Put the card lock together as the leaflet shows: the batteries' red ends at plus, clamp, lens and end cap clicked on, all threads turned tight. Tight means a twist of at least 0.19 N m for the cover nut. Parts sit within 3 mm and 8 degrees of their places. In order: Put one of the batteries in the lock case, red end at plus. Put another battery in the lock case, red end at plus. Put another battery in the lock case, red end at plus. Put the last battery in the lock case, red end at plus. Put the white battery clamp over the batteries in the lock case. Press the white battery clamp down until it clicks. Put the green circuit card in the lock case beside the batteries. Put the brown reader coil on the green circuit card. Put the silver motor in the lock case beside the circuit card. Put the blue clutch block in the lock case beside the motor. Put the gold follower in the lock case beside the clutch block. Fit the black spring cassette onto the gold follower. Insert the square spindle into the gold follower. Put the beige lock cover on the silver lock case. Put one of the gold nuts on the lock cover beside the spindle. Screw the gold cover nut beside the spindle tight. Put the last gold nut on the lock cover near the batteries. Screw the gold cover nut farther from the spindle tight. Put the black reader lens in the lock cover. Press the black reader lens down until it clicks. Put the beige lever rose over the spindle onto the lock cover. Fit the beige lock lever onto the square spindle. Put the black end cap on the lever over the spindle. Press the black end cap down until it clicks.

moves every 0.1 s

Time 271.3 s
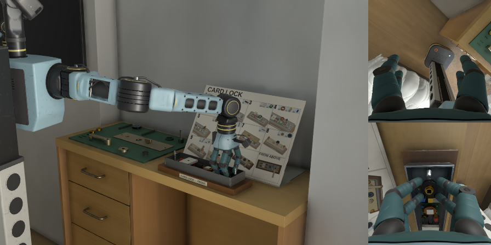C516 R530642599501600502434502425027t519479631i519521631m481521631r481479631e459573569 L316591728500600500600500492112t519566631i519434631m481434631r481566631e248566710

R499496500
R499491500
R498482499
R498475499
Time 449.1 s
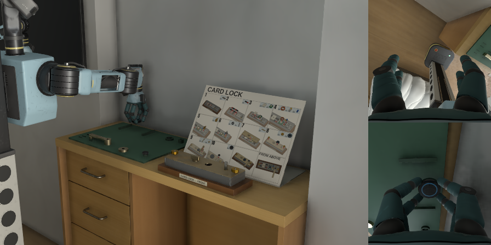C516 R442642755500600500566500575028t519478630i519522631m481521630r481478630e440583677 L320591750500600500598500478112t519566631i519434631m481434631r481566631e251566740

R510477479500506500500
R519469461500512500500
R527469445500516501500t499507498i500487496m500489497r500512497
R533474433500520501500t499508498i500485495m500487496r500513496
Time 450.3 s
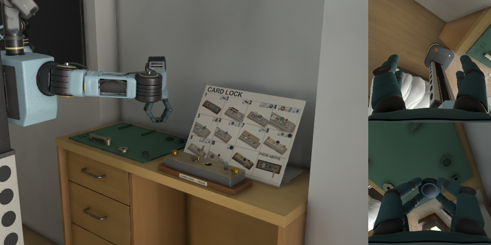C516 R471626698501600502597498523027t519479630i519521630m481520630r481479630e465577621 L321591750500600500598500478112t519566631i519434631m481434631r481566631e251566740

R537496424498523500500
R537497424499523500500
R537499424499524500500
R536500424499524500500
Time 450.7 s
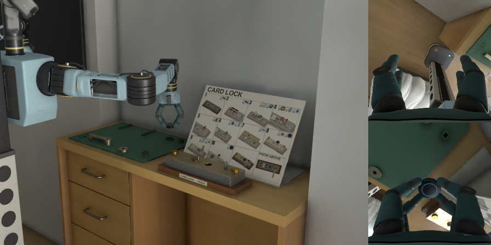C516 R484625674501600501600499497027t519479630i519521630m481520630r481479630e461575600 L321591750500600500598500478112t519566631i519434631m481434631r481566631e251566740

R536500425499524500500
R536501425499523500500
R536502425499523500500
R536504425499523499500
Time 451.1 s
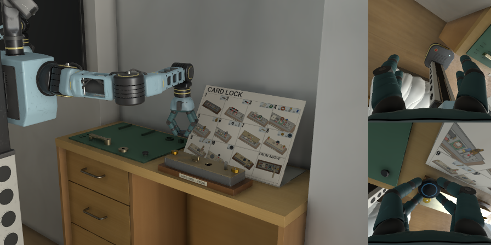C516 R496625650501600500596499471027t519479630i519521630m481520630r481479630e453571586 L321591749500600500598500478112t519566631i519434631m481434631r481566631e251566740

R536505425499523499500e481494476
R536507426499523499500e484498481
R535509428499522499500
R531513435499520499500
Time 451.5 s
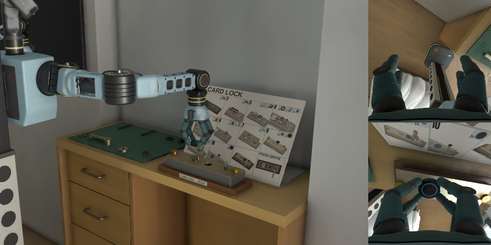C516 R508628626501600500585499447027t519479630i519521630m481520630r481479630e447570579 L321591749500600500598500478112t519566631i519434631m481434631r481566631e251566740

R526515445499517499500
R518515462499512499500 L499500500
R510513477499507499500
R504511490
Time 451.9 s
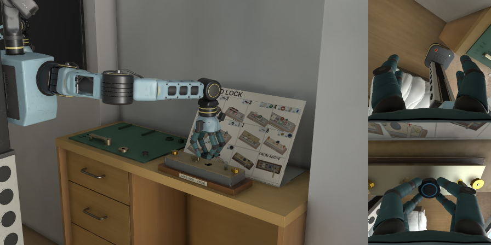C516 R516633611501600499576499434027t519479630i519521630m481520630r481479630e447570578 L321591749500600500598500478112t519566631i519434631m481434631r481566631e251566740

R501508496t500507498i500487496m500488496r500512496
R499505499t500505499i500490497m500491497r500510497
R499503500
R499502500
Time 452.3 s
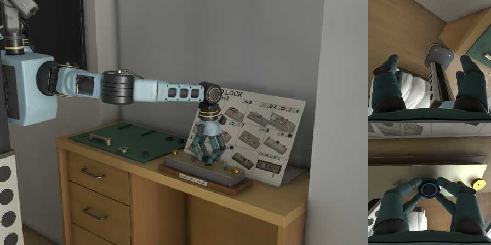C516 R516635610502600499575498434028t519478630i519521631m481520630r481478631e447570578 L321591750500600500598500478112t519566631i519434631m481434631r481566631e251566740

hold
hold
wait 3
R498499500
R497499501
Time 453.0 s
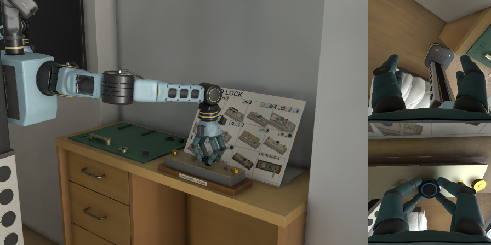C516 R516636610502600499575498434028t519478631i519521631m481520630r481478631e447570578 L321591750500600500598500478112t519566631i519434631m481434631r481566631e251566740

hold
hold
hold
hold
R500501501501500500500
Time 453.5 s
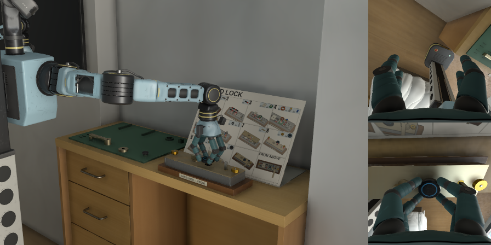C516 R516636610502600499575498434028t519478631i519521631m481520630r481478631e447570578 L321591750500600500598500478112t519566631i519434631m481434631r481566631e251566740

R500503502501500501500
R500503502
R500503501
R499502500
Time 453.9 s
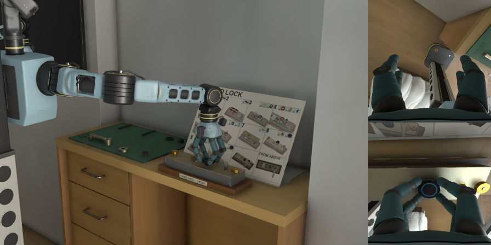C516 R516637611501600499575499434028t519478631i519521631m481520630r481478631e447570579 L321591750500600500598500478112t519566631i519434631m481434631r481566631e251566740

R499502500
R499502500
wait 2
R498500500
hold
R498500499
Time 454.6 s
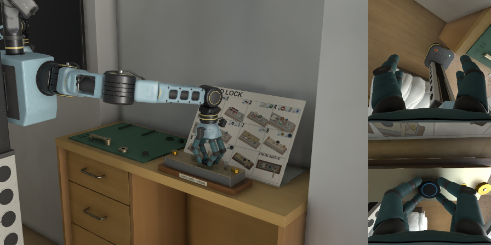C516 R516638611501600499575499434028t519478630i519522631m481521630r481479631e448570579 L321591750500600500598500478112t519566631i519434631m481434631r481566631e251566740

R499500498t499507498i500488496m500489496r500512496
Rt499508498i500486496m500487496r500513496
R500500499t500509497i500484495m500486495r500515495
hold
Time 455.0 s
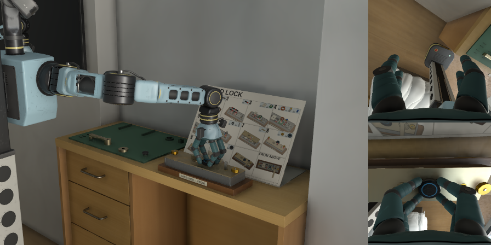C516 R516638611501600499575499434027t519478630i519521631m481520630r481479630e448570579 L321591750500600500598500478112t519566631i519434631m481434631r481566631e251566740

R500499501t500505499i500490497m500491497r500510497
R499499501
hold
R498499500
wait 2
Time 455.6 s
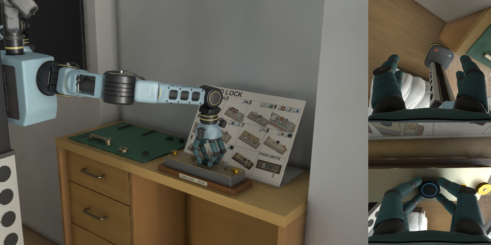C516 R516638611501600499575499434028t519478631i519522631m481521630r481479630e448570579 L321591749500600500598500478112t519566631i519434631m481434631r481566631e251566740

hold
Rt500503500i500495499m500495499r500505499
Rt500499500i500499500m500499500r500499500
Rt500498500i500502500m500502500r500498500
Rt500496500i500504500m500504500r500496500
Rt500494500i500505500m500506500r500494500
Rt499493500i500506500m500507500r500494500
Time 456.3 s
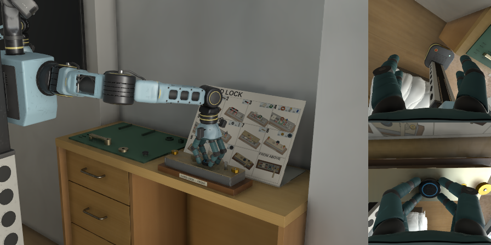C516 R516638611501600499575499434035t519475631i519526631m481525631r481475631e448570579 L321591750500600500598500478112t519566631i519434631m481434631r481566631e251566740

Rt499494500i500504500
Rt499498500i500502500m500503500r500498500
R499497500
R499493500t500501500
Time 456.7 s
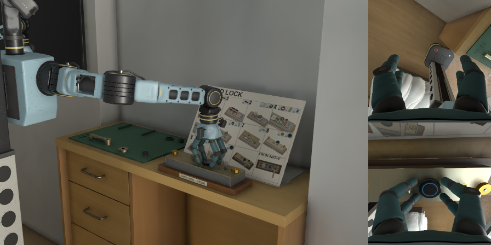C516 R516638611501600499575499434043t518470631i519529631m481529631r481471631e448570579 L321591750500600500598500478112t519566631i519434631m481434631r481566631e251566740

R498490501501501500500t500502500i500496500m500496500r500504500
R498488500t500501500i500500501m500500501r500500501
R498490500i500501500
R499493500i500502500r500498500
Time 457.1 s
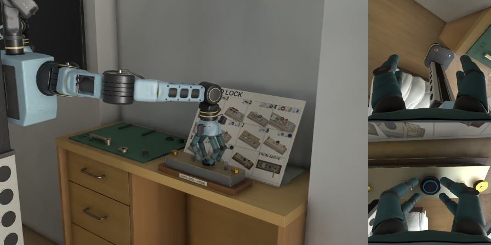C516 R516635611501600500575500433041t518471631i519528631m481528631r481472631e447570578 L321591750500600500598500478112t519566631i519434631m481434631r481566631e251566740

hold
R499498500
Rt500504500i500495500m500494500r500505500
Rr500505500
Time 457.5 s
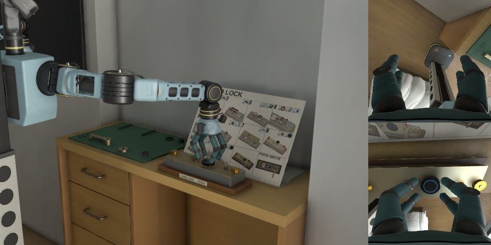C516 R516634612501600500574500433041t518472631i519529631m481529631r481471631e447570578 L321591750500600500598500478112t519566631i519434631m481434631r481566631e251566740

Rt500504500i500495500
Rt500504500i500495500m500494500r500505500
Rt500504500i500495500m500494500r500505500
Rt500504500i500495500m500494500r500505500
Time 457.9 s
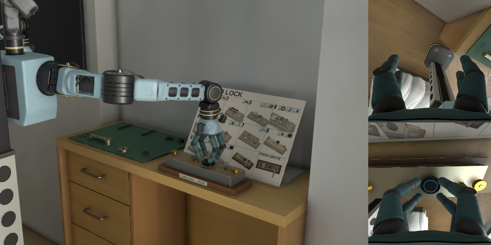C516 R516634612501600500574500433030t518477631i519523631m481521631r481478631e447570578 L321591750500600500598500478112t519566631i519434631m481434631r481566631e251566740

Rt500504500i500495500m500494500r500505500
Rt500504500i500495500m500494500r500505500
Rt500504500i500495500m500494500r500505500
Rt500504500i500495500m500494500r500505500
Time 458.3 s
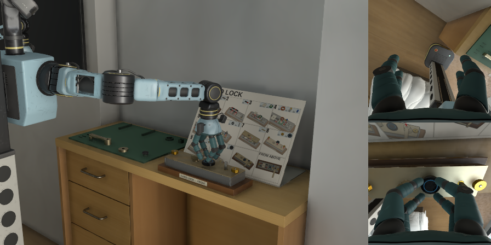C516 R516634612501600500574500433019t518482631i519517631m481515631r481483631e447570578 L321591750500600500598500478112t519566631i519434631m481434631r481566631e251566740

Rt500504500i500495500m500494500r500505500
Rt500504500i500495500m500494500r500505500
Rt500504500i500495500m500494500r500505500
Rt500504500i500495500m500494499r500505500
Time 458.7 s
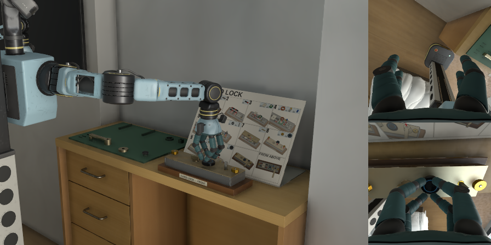C516 R516634612501600500574500433009t518486631i519512631m481508632r481489631e447570578 L321591750500600500598500478112t519566631i519434631m481434631r481566631e251566740

Rt500504500i500495500r500505500
Rt500504500i500495500m500498500r500505500
Rt500504500i500495500r500505500
Rt500504501
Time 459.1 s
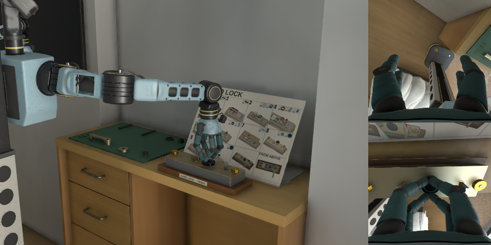C516 R516634612501600500574500433000t518491631i519506631m481506632r481492632e447570578 L321591750500600500598500478112t519566631i519434631m481434631r481566631e251566740

R499501500t500504500
R499503500t500503499i500494498m500493497r500507497
R499505500t500506497i500490495m500489495r500511495
R499506499t500503498i500493497m500492497r500508497
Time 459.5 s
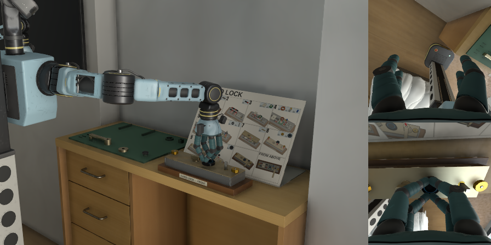C516 R516635612500600500574500433000t518493631i519505632m481506632r481494632e447570578 L321591750500600500598500478112t519566631i519434631m481434631r481566631e251566740

R499507499m500493497
R499510499
R499511499500500501500m500494497r500507497
Rr500506497
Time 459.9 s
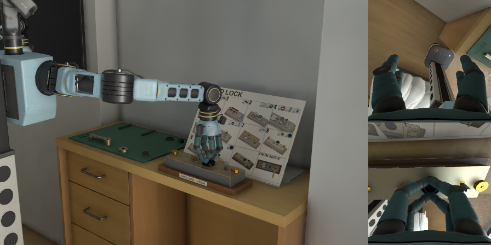C516 R516635612501600500574499433000t518493631i519505631m481506631r481494631e447570579 L320591750500600500598500478112t519566631i519434631m481434631r481566631e251566740

hold
Rt500503499i500495498
Rt500507496i500488494m500487494r500512494
Rt500517491i500474484m500473484r500526484
Rt500525483i500463470m500462470r500537470
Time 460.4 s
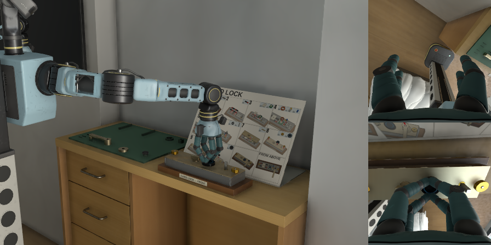C516 R516636611501600500574499433000t518494630i519504631m481506630r481495630e448570579 L320591750500600500598500478112t519566631i519434631m481434631r481566631e251566740

Rt500525484i500463470m500462470r500537470
R498508500t500523486i500465474m500464474r500535474
R498504500t501517491i500472482m500471482r500528482
R498499500t501512494i500478488m500477488r500521488
R498496500t500510496i500483491m500481491r500517491
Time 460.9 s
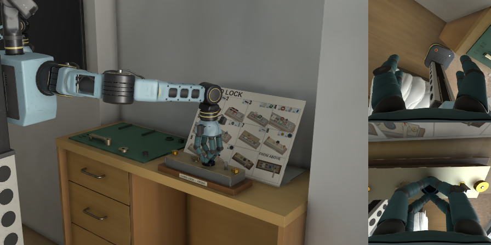C516 R516635611500600500575500433000t519494630i519505631m481506631r481496631e448570579 L321591750500600500598500478112t519566631i519434631m481434631r481566631e251566740

R499494500t500507497i500485493m500484493r500514493
R499494500t500500499i500495496m500494496r500505496
Rt500486501i500513500m500512500r500487500
Rt500478501i500525500m500524500r500475500
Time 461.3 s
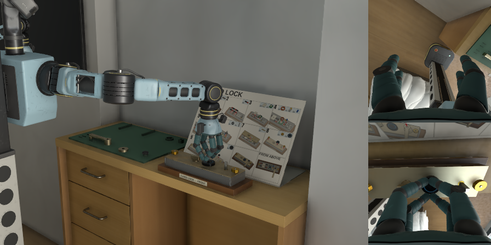C516 R516634612500600500574500433005t518487631i519508630m481509631r481491630e447570579 L321591750500600500598500478112t519566631i519434631m481434631r481566631e251566740

Rt500478501i500525501m500524501r500476501
Rm500517500
Rt500495500
Ri500503500r500497500
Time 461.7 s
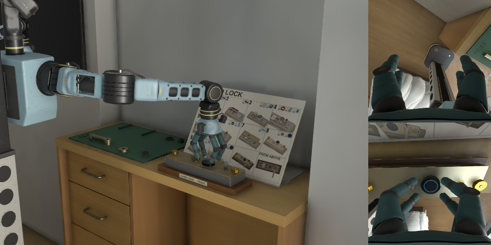C516 R516634612500600500574500433044t518470631i519530631m481530631r481470631e447570579 L321591750500600500598500478112t519566631i519434631m481434631r481566631e251566740

Rr500499500
R499504499
R499508499i500499500m500499500r500501500
R499511499t500501500
R499510500
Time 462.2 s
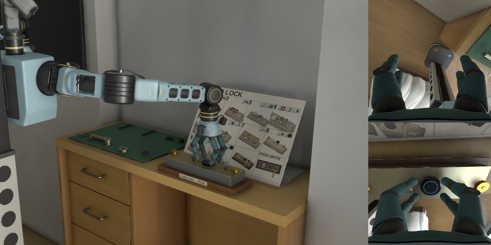C516 R516636611500600500574500433044t518470631i519530631m481530631r481470631e448570579 L321591750500600500598500478112t519566631i519434631m481434631r481566631e251566740

hold
R498503500
hold
Rt500505500i500495500m500494500r500505500
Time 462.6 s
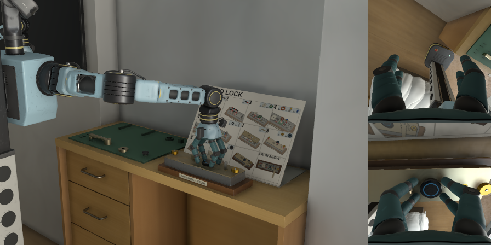C516 R516638612500600500574500433043t518471631i519529631m481529631r481471631e448570579 L321591750500600500598500478112t519566631i519434631m481434631r481566631e251566740

Rm500490500
Rt500505500i500495500m500495500r500505500
Rt500506500i500494500m500500499r500506500
R499500500t500506500i500500499m500501500r500506500
